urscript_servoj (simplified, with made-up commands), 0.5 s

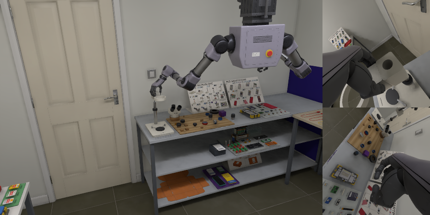R joints 11 44 126 66 -95 -60, 458 -353 1213, 34 -25 -91, 11 97 -23, 4, tips 15 33 108, 22 60 109, 5 44 74, -11 40 66, -27 38 59. L joints 18 31 78 -7 -99 89, 450 602 1090, 0 -1 -100, 20 -98 1, 44, tips 15 -20 124, 23 -78 125, 5 -78 125, -13 -76 121, -33 -72 110. Torso joints 762. Base. Camera -1467 825 1639, 94 -13 -33, -15 -99 -5
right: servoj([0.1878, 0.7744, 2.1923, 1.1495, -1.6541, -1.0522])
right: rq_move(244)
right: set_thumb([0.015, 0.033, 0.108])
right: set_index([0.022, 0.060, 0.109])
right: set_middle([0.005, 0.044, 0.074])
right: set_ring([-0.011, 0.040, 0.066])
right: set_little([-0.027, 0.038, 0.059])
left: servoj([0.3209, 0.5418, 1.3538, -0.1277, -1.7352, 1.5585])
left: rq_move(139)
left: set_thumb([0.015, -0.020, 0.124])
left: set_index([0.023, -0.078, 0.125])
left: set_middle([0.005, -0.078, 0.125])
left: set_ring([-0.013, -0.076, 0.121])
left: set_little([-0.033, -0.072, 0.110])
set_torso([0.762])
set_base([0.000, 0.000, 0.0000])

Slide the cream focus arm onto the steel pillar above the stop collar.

right: servoj([0.1897, 0.7705, 2.1911, 1.1477, -1.6572, -1.0530])
right: set_thumb([0.015, 0.032, 0.109])
right: set_index([0.022, 0.061, 0.109])
right: set_ring([-0.012, 0.040, 0.065])
left: servoj([0.3445, 0.5155, 1.2233, -0.1634, -1.6152, 1.5699])
left: rq_move(179)
left: set_thumb([0.019, -0.061, 0.108])
left: set_index([0.021, -0.053, 0.119])
left: set_middle([0.005, -0.064, 0.121])
left: set_ring([-0.013, -0.070, 0.120])
left: set_little([-0.034, -0.072, 0.110])
